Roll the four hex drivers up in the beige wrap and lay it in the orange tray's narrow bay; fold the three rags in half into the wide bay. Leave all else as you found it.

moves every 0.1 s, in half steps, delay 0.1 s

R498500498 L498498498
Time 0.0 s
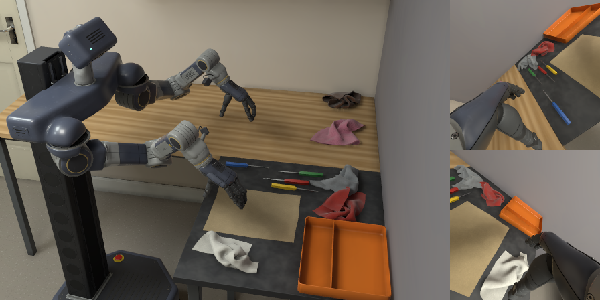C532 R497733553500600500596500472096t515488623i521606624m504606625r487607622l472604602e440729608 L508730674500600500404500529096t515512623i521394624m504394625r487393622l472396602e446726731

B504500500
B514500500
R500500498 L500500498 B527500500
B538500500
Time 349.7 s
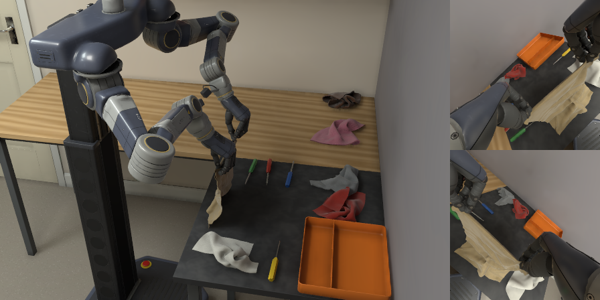C532 R496722575490599508599511496000t512541625i518552626m504552625r487547622l472549609e455660496 L507722621487599497409490541000t515455623i521450626m506452625r488453622l472451609e497656712

R543540485497500492500 L545542491501500492500
R543540485498500494500 L545542491498500494500
R541542485498500494500 L543542491498500494500
R539542485498500494500e503514508 L541540493500500494500e507518486
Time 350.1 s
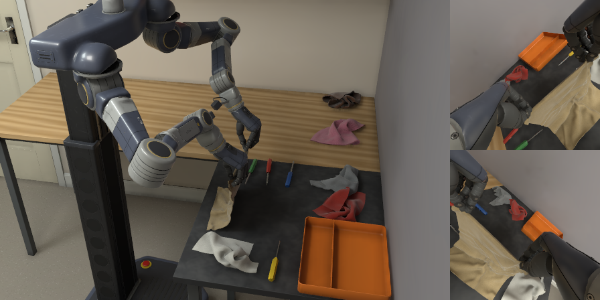C532 R506731573494600507600506496000t512541625i518552626m504552625r487547622l472549609e455664497 L517731618491600496409494541000t515455623i521450626m506452625r488453622l472451609e497661709

R539540487498500494500 L539540493500500494500e509516483
R537538487 L538538495498500494500e505516486
R535536487498500496500 L537538495498500494500
R533536488498500494500 L537538495500498494500
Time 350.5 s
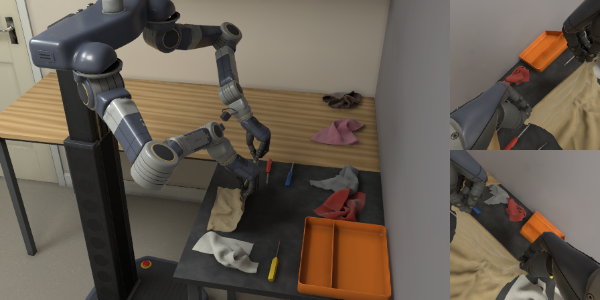C532 R514739570497600506600503496000t512541625i518552626m504552625r487547622l472549609e456667499 L525739616495600495409497542000t515455623i521450626m506452625r488453622l472451609e499665706

R533538488498500494500 L535538495500498494500
R533538486498500496500 L535536495
R531536486498500496500 L534536497500500496500
R531536488498502496500e511514515 L535536495
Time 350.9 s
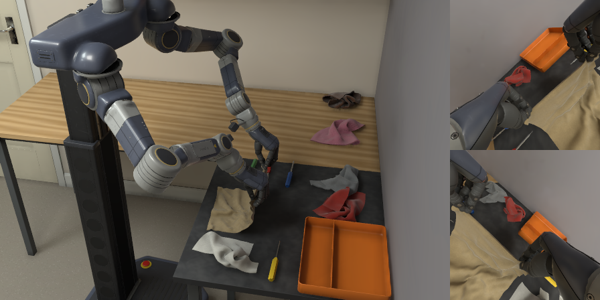C532 R522747568501600506600500496000t512541625i518552626m504552625r487547622l472549609e457671501 L533747614498600495409500541000t515455623i521450626m506452625r488453622l472451609e499670703

R531536488 L533536494500500496500
R533536486498500498500 L534536497
R533536486 L535538495e512510475
R533538486 L537538495
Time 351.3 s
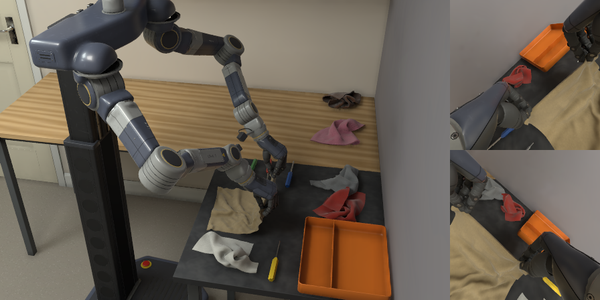C532 R530755567502600505600498496000t512541625i518552626m504552625r487547622l472549609e459674505 L540755612499600494409501541000t515455623i521450626m506452625r488453622l472451609e501674699

R535538485 L538538495
R535538485 L539538493
R535538487e520510526 L537538495
R531538486e522508528 L532538496
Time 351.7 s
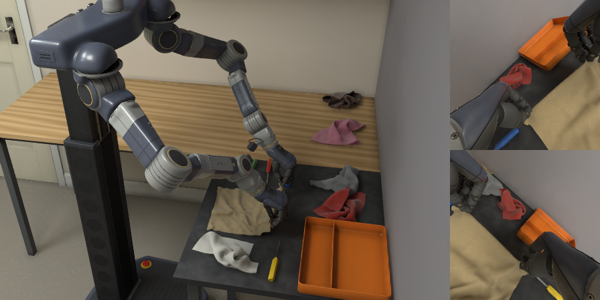C532 R538764565502600505600498496000t512541625i518552626m504552625r487547622l472549609e462677509 L549764610499600494409501541000t515455623i521450626m506452625r488453622l472451609e503677692

R527536486 L528536496
R523534488 L526534496
R517532489 L520532500
R511528491 L514528501
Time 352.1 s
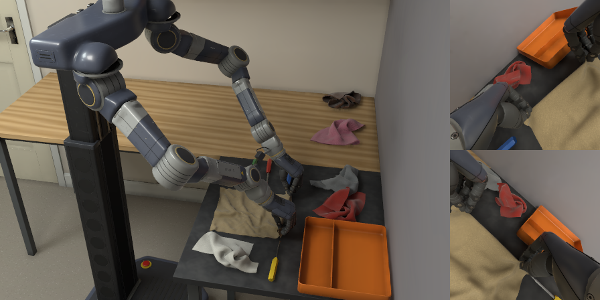C532 R544772563502600506600498496000t512541625i518552626m504552625r487547622l472549609e466680515 L555772609499600494409501541000t515455623i521450626m506452625r488453622l472451609e505680686

R505518492 L508516503
R500506494 L502506504
hold
hold
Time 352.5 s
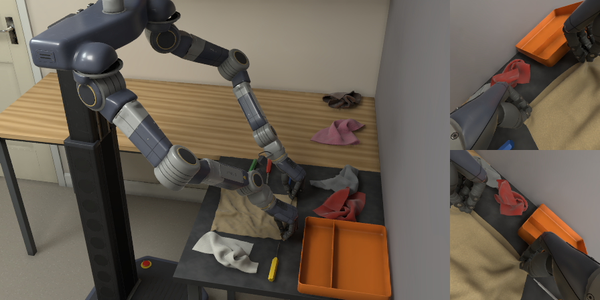C532 R545775563502600506600498495000t512541625i518552626m504552625r487547622l472549609e467682518 L556775608499600494409502541000t515455623i521450626m506452625r488453622l472451609e505682683

hold
R500504494 L506504504500500498500
R504508494 L508508503
R502508494498500498500 L506508504502500498500
hold
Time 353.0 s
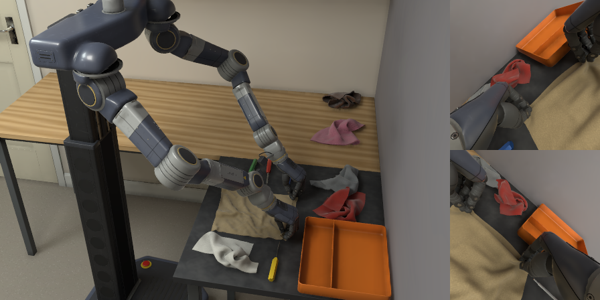C532 R546775563502600506600498495000t512541625i518552626m504552625r487547622l472549609e467682518 L557775608500600494409502541000t515455623i521449626m506452625r488453622l472451609e504683683

R496502494498500500500
hold
hold
hold
hold
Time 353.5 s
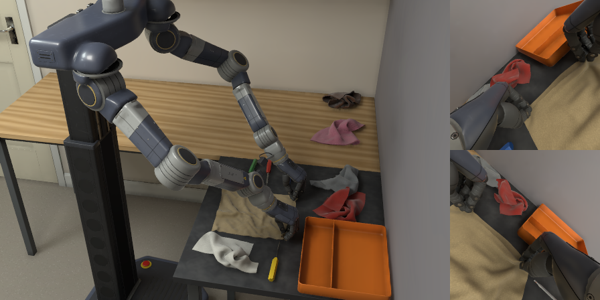C532 R546776562503600505600497496000t512541625i518552626m504552625r487547622l472549609e467682519 L557776608500600494409503541000t515455623i521449626m506452625r488453622l472451609e504683683

Rt505517493i502489496m501496498r500503500l499503500 Lt503478488i498514493m499506496r500497500l499497501
Rt504502498i503502500m500506500r500508500l498511501 Lt501497497i500499499m499493500r499489501l499489501
Rt503487500i501509499m500513500r499518500l499517501 Lt500516502i501487500m499485501r499477502l499483501
Rt502483500i500517501m500513500r500519500l501517500 L498500500t501522502i501487499m499483501r500483500l500482500
Rt501483500i500519499m500513500 Lt500519503i501486500m499486501r501492499l501490499
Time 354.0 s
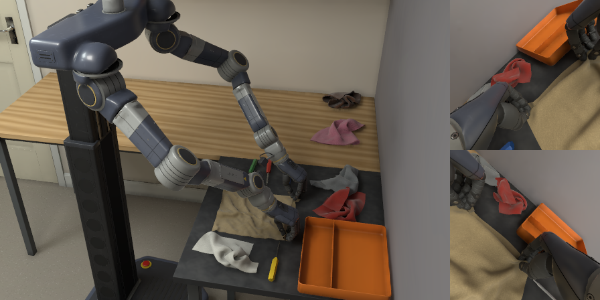C532 R546776562503600505600497495002t514539624i521554626m504558625r487556622l471560610e467682519 L557776609500600495409503541000t515457622i520444626m505445625r487441623l471440610e504683683

Rt500487499i500510499l501506499 Lm500490500r501496499l501494499
Ri500502499m500503500 Lt500504500m500495500
hold
R498498502t500503500i500501500r500497500l500497500 Lt501503500
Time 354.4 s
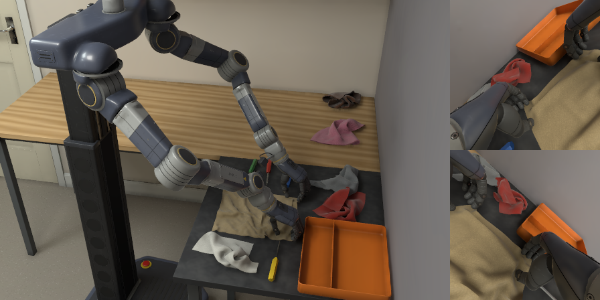C532 R546776562503600504600497495034t515521624i521570625m504570625r487569622l472571609e467682519 L557776609500600495409503541029t515475624i521431626m504430625r488431622l472429609e504683683

Rt501512499i500498500m500498500
Rt501520497i500494499m500497499
Rt501520495i500492498m500496498
Rt499493502i500502501m500501501r500501500l500501500
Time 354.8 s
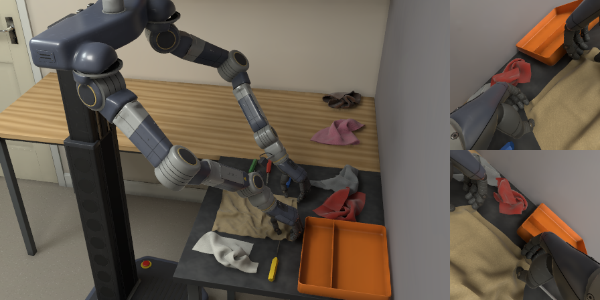C532 R546776562503600504600497496021t516531622i521568625m504568625r487567622l472569609e467682519 L557776609500600495409502541031t515477624i521430626m504430625r488430622l472428609e504683683

Rr500503500l500503500
Rm500503501 Lt500500501
Ri500501500
hold
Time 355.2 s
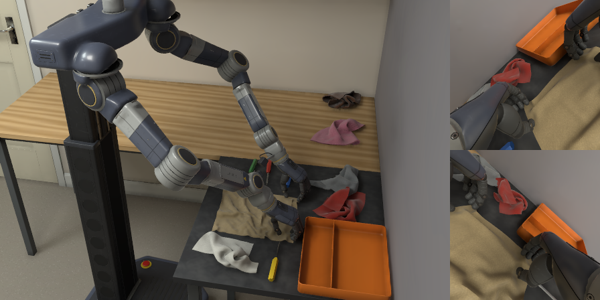C532 R546776562503600504600497496028t515526624i521569626m504569625r487569622l472571609e467682519 L557776609500600495409502541031t515476624i521430626m504430625r488430622l472428609e504683683

R498500500t500498500
hold
R498490500t501498500 L498490500t500500499e506490500
R498474500 L498476500e510480505
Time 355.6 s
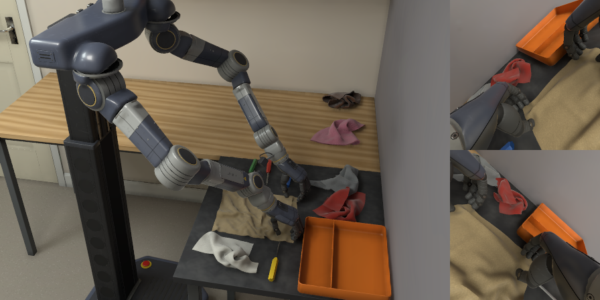C532 R546776562503600505600497495030t515524624i521569625m504570625r487569622l472571609e467682519 L557776609500600495409502541031t515476625i521430626m504430625r488430622l472428609e505683683

R498466500 L498466500e509478509
R498464500t500501500 L496464500e509478511
R496474500 L498474500e508484507
Le504492500
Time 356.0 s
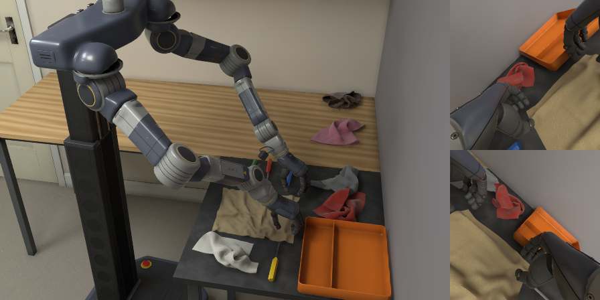C532 R546769562503600504600497496031t516524624i521569625m504570625r487569622l472571609e467679515 L557769609501600495409503541031t515476624i521430626m504430625r488430622l472428609e506679685

L498498500
hold
hold
hold
R490498475498506500500t500501500i500499500r500499500 L497496518500496498500i500502500m500501500r500501500l500501500
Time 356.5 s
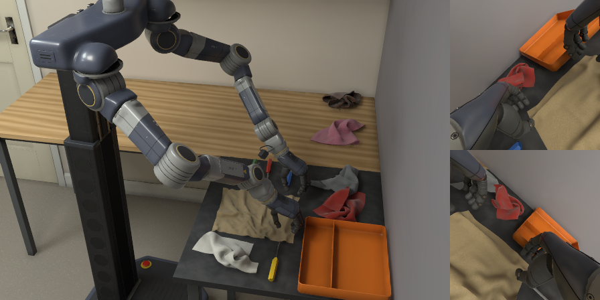C532 R546769562503600504600497496030t515524624i521569625m504570625r487569622l472571609e467678515 L557769609500600495409503541031t515476624i521430626m504430625r488430622l472428609e507678685

R482496452498512500500t500506499i500497499m500499500e480496476 L497496538502490498500t500495499i500504499m500502499
R478496446498512500500t500502500i500498500e476496472 L497496544502488498500t500499500i500501500m500501500
R478496446496510500500t499499500i500501500e476498474 L495496540502490498500t500496500i500502500m500501500
R480498450498510500500e478500476 L497498540504490498500t500493499i500504499m500502500
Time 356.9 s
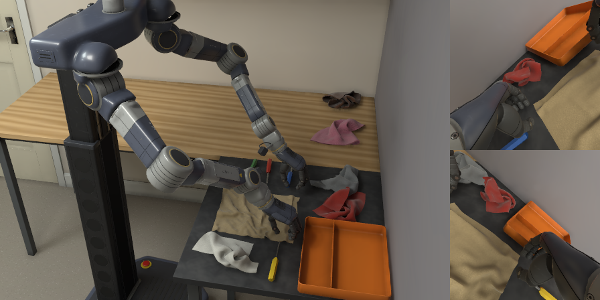C532 R543768552503600502599497488025t516527624i521567625m504569625r487569622l472571609e463678510 L557768616502600496406503535027t515474624i521433625m504432625r488431622l472429609e503679690

R482498452498510500500i500501500e479498480 L497498538502492498500t500501501i500499500m500500501
R481500454498510500500e479498482 L497498536502492498500m500499500
R483498459498508500500 L497498534502494500500m500499500
R485498461498506500500 L497500534502494500500t500502500
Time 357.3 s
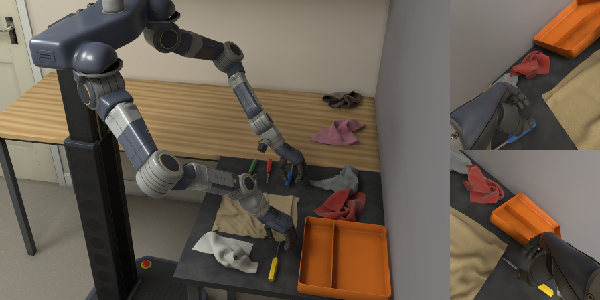C532 R539768542504600501598497481028t515525624i521568625m504569625r487569622l472571609e457678505 L557768624503600498404504529026t515473625i521432625m504432625r488431622l472429609e500679695

R485498461498504500500 L498498532
R487500463 L498500530500498500500
R487500465500502500500 L500500530500498500500e497490514
R487502465 L500502530e497492512
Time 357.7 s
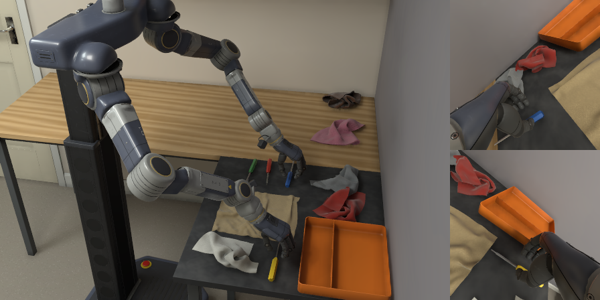C532 R536768533504600500598496478028t515525624i521568625m504569625r487569622l472571609e453677501 L557768632503600499404504527028t515475624i521432625m504432625r488431622l472429609e497679700

R488506467 L500506528e493496512
R490512471 L498512524e494502506
R492520479 L499518518e494508500
R495530490 L499530510e495518492
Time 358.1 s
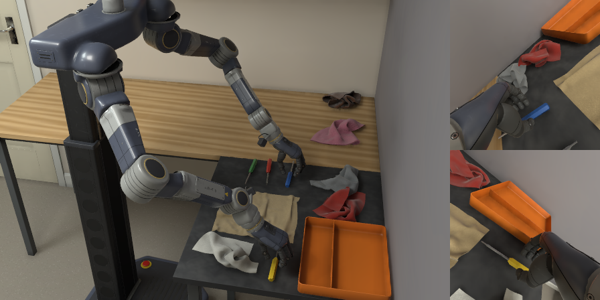C532 R534770526504600500597496478028t515525624i521568625m504569625r487569622l472571609e449677499 L557770637503600499404504526028t515475624i521432625m504432625r488431622l472429609e495678702

R496536498 L500538504e497524484
R498524502 L498524498
L498506500
R498500500498500500500
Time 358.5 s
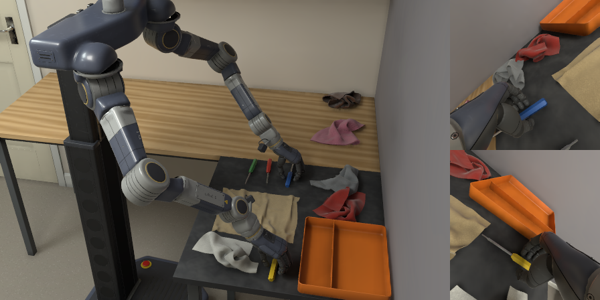C532 R534776526504600500597497478029t514525624i521568625m504569625r487568622l472571609e449681501 L557776638503600499404503526028t515475624i521432625m504432625r488431622l472429609e494682701

Rt501501500
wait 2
Rt500504500i500496500m500495500r500495500l500495500 Lt500495500i500505500m500505500r500506500l500506500
hold
Rt500504500i500496500m500495500r500495500l500495500 Lt500495500i500505500m500505500r500506499l501506500
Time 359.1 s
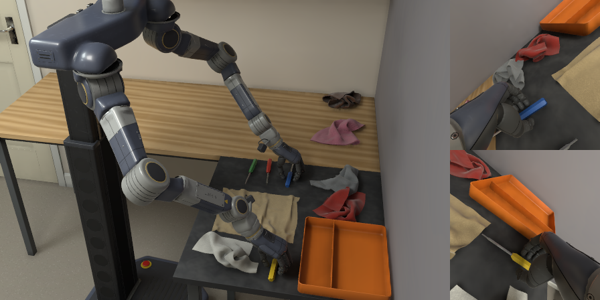C532 R534776526503600499597497478027t515525624i521567625m504567625r487567622l472570609e449681501 L557776638503600499404503526026t515474624i521433625m504433625r488432622l472431610e494682701

Rt500504500i500496500m500495500r500495500l500495500 Lt500496500i500505500m500505500r500506499l501506500
Rt500504500i500496500m500495500r500495500l500495500 Lt500496500i500505500m500505500r500505500l500506500
Rt500504500i500495500m500495500r500495500l500494500 Lt499500500i500506500m500505500r500504500l500506500
Rt501500500i500495500m501500500r500495500l501494500 Lt500496499i500503499m500501499r500505500
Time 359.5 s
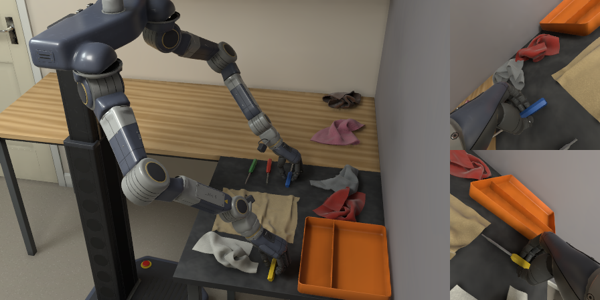C532 R534776526503600499597497478017t515530624i521562625m504561625r487560622l472563609e449681501 L557776638503600499404504526015t515469625i521439626m504439626r488440622l473439610e494682701

Rt500501500i500499500m500499500r500496500 Lt501488496i500505497m500502498r500501499
Rt501509498i500497499m500498499r500498499 Lt502479493i499508497m500503498r500501499
Rt501517495i500494497m500495498r501497499l500499500 Lt502478492i499510496m500504498r500502499
Rt502522492i500491496m500495497 Lt501480493i499512496r500502499
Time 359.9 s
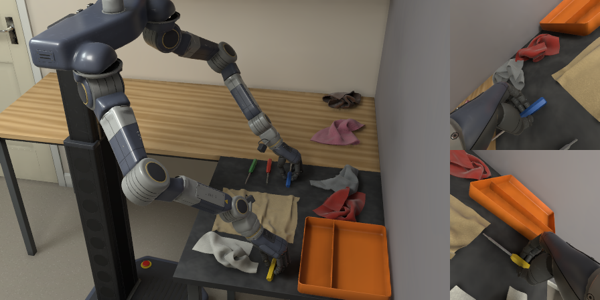C532 R534776526503600499597497478015t515529625i521560626m504559625r487557622l473557609e449681501 L557776638503600499404503526013t516468624i521440625m504440625r488442621l473443610e494682701

Rt501520493i499490496m500495498 Lm501505498
Ri499488497m500494498r500497499l500499500
Ri499488496
hold
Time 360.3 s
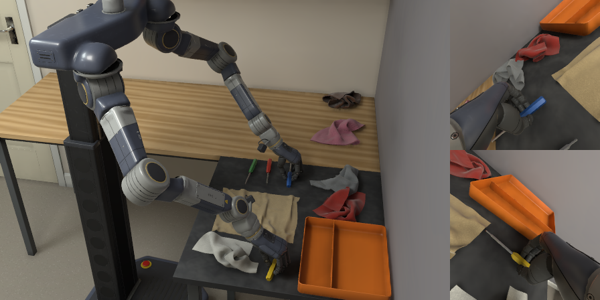C532 R534776526503600499597496478012t516532624i521561625m504559625r488556622l473557609e449681501 L557776638503600499404504526012t516467624i521439626m504440625r487442621l473443610e494682701

hold
R498476500 L498474500500494498500
R498454500e504464480 L498454498502490498500
R496456500502500500500 L494462494502492500500
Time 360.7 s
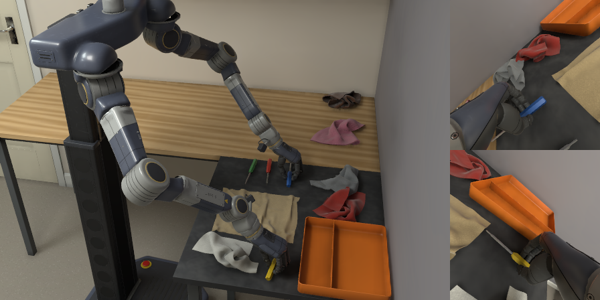C532 R534774526503600499597497478012t516532624i521560625m503559625r487556622l473556609e449680500 L557774638504600499403504525012t516467624i521439626m505440625r487442621l473443610e493682701

R496472500502498500500 L489482485t500482494m500505498
R496480500502498498500 L486492473
R494482500504496498500 L481496460e509510481
R492484497504496500500t499519494r501497499 L476496446e510514473
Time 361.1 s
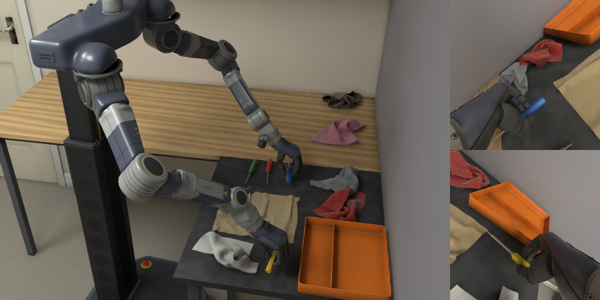C532 R534768526504600500598496478012t516532624i521560625m503559625r487556622l473556609e448674497 L556769635504600500402504521012t516467624i521439626m504440625r487442621l473443610e494681701

R490486497504496500500 L471494438e511520467
R490486499504496498500 L467496433e511522461
R490488499502494498500 L467496429e513524455
R488490499502494500500 L468498425e514524449
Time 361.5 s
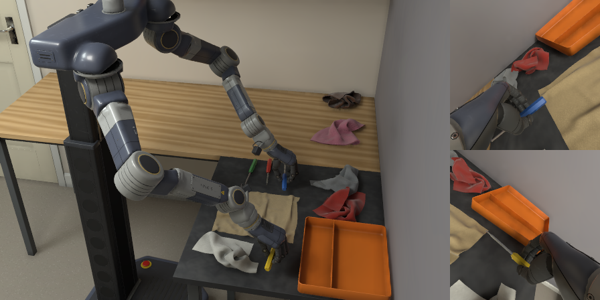C532 R532765525504600503598497481012t515532624i520560625m503558625r488556622l473556609e446671495 L551768623504600500402504521012t516467624i521439626m504440625r487442621l473443610e496685695

R488492497504494500500 L466498423e514522445
R490490497504494500500 L468498425e512520443
R490492499 L471498430e510518443
R488492501502496500500 L475498436e510514445
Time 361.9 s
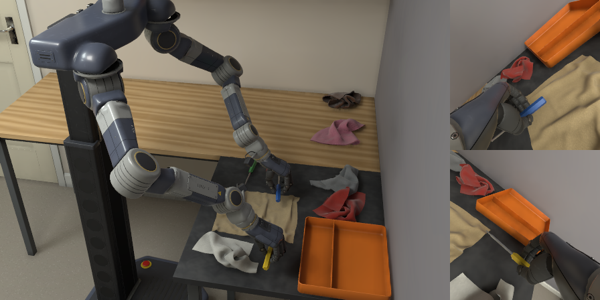C532 R530762525504600506599497486012t515532624i520560625m503558625r488556622l473556609e445668493 L543768605503600500402503521012t516467624i521439626m504440625r487442621l473443610e499690683

R488492501 L476498442e508510448
R490494499500496500500 L480500446e506510450
R490494499500496500500 L484504453t499482494e503508454
R490494499500496500500 L485508457e503506456
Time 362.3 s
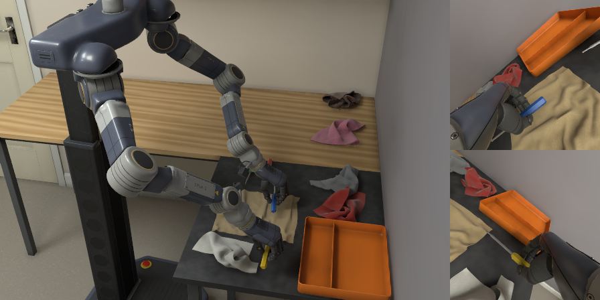C532 R528761524504600507599497489012t515532624i520560625m503558625r488556622l473556609e444666491 L538768591504600500402503521012t516467624i521439626m504440625r487442621l473443610e501692672

R490494501 L487510459498500498500e501506456
R490496501500496500500 L487514459e499506456
R490496501 L489512463
L494506479
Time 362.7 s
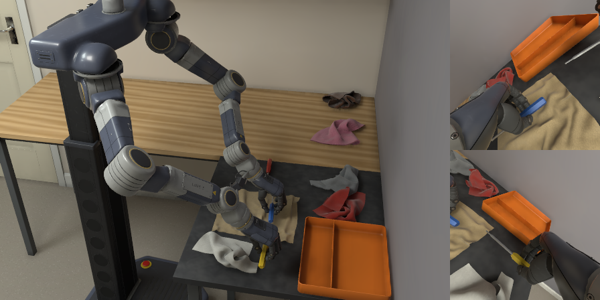C532 R526760524504600507600497492012t515532624i520560625m503558625r488556622l473556609e443664490 L536771581504600500402504521013t515468624i520440625m504440625r487442621l473443610e501694662

Rt498519493 L496502496
hold
hold
hold
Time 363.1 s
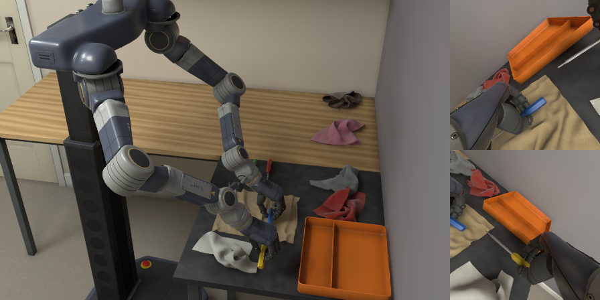C532 R525760524504600507600497492012t515532624i520560625m503558625r488556622l473556609e442664490 L535772578504600499402504521013t515468624i520440625m504440625r487442621l473443610e501694659

hold
L500498502
L500498504
hold
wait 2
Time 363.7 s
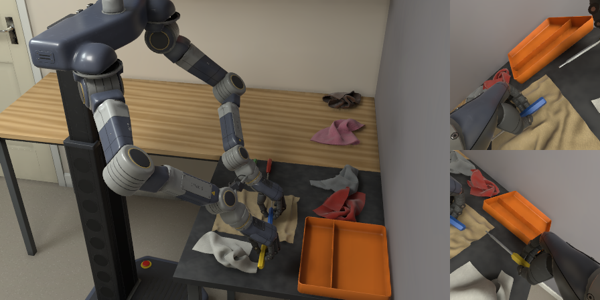C532 R526760524504600507600497492012t515532624i520560625m503558625r488556622l473556609e442664490 L535772579504600499402504521013t515468624i520440625m504440625r487442621l473443610e501694659

L498500498500506502500
L496504494500512502500
L496508494500512500500
L498510496500508500500m500504499
